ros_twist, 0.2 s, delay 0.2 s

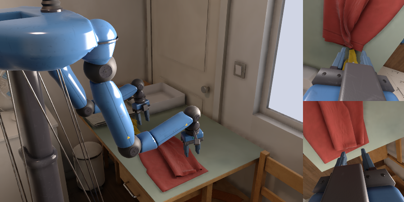R 505 -285 131, 12 6 -99, 91 -40 9, 47. L 537 124 134, 7 -10 -99, -100 3 -7, 48. Base. Camera -427 -1080 949, 59 69 -41, 75 -66 -2

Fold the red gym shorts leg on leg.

right_twist: {linear: {x: 0.010, y: 0.004, z: -0.037}, angular: {x: -0.11, y: 0.17, z: 0.23}}
right_gripper: {position: 0.046}
left_twist: {linear: {x: -0.005, y: 0.012, z: -0.043}, angular: {x: 0.19, y: 0.11, z: -0.23}}
left_gripper: {position: 0.045}
cmd_vel: {linear: {x: 0.000, y: 0.000}, angular: {z: 0.00}}
